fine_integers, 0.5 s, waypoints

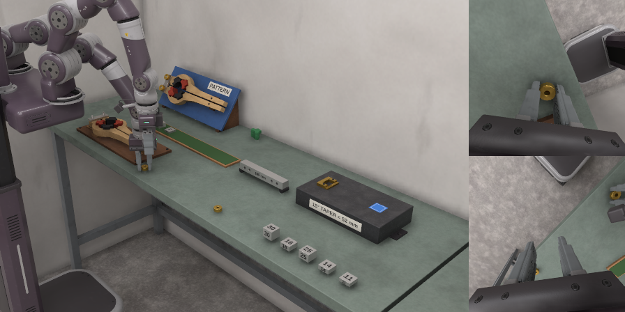R 208 -433 193, -1 1 -100, 61 79 0, 38. L 310 -235 17, 0 1 -100, -80 61 1, 26. Base. Camera -688 -1811 961, 60 66 -44, 74 -67 0
20751,-43291,19292,-10171,-29643,-53,3799,30966,-23524,1671,-13911,28109,148,2567,0,0,0

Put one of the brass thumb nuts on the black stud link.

20754,-43303,19292,-10171,-29642,-47,3799,31249,-22336,9128,-14652,27765,189,1564,-7,15,2
